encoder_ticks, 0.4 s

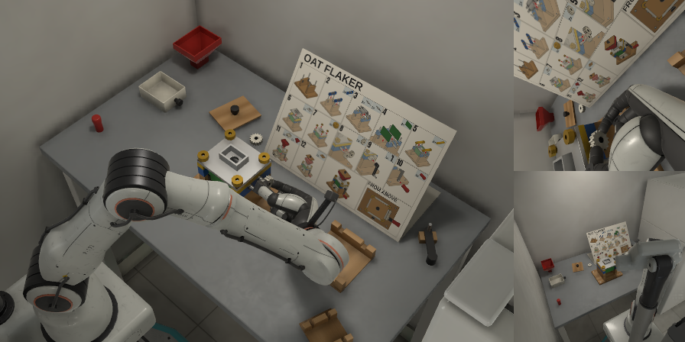R joints 46 29 105 29 101 -40, 541 -125 955, 1 100 0, 71 -1 -70, 13, tips 24 42 154, 25 88 156, 9 64 89, -15 61 80, -31 59 72. Torso joints 418. Base. Camera -110 -724 2101, 45 43 -78, 67 -74 -2
2570,2382,3240,2376,3201,1597,13,24,42,154,25,88,156,9,64,89,-15,61,80,-31,59,72,418,0,0,2048

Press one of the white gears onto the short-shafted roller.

2561,2371,3257,2388,3189,1600,0,27,64,145,29,68,146,9,64,90,-14,61,80,-30,59,73,418,0,0,2048
